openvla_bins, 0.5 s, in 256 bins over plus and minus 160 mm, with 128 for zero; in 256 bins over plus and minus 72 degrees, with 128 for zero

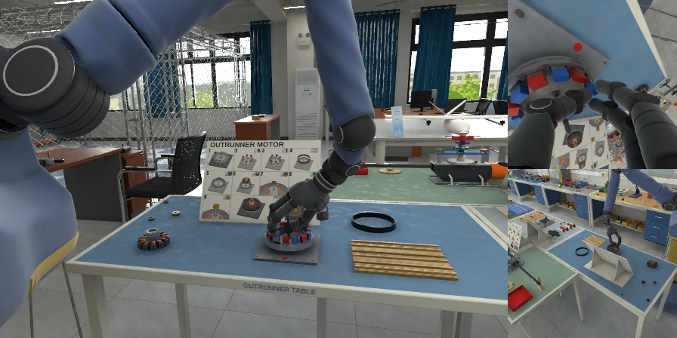R 68 163 926, -57 69 44, -81 -35 -48, 0, tips 0 -11 176, 15 12 178, -15 5 176. Base. Camera 441, -4 -97 -23

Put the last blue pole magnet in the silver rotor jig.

129 132 130 127 129 128 0 128 128 128 128 128 128 128 128 128 128 128 128
